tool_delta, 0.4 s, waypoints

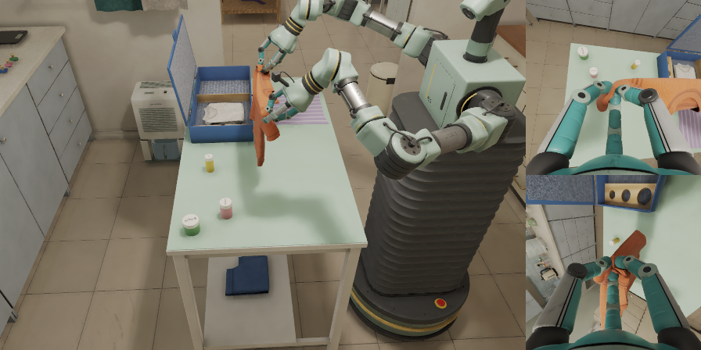R 1 665 1307, -57 81 -8, 77 50 -40, 4, tips 0 -11 148, 10 5 148, -8 4 149. L 14 666 1004, -70 71 9, -40 -50 77, 0, tips 0 8 147, 9 -5 149, -6 0 148. Base. Camera 1855, 0 66 75, 100 1 0

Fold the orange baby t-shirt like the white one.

R505497500500500500501t500516491i481489488m521488487 L503495499500500500507t500485492i479512487m519507487 B500500500
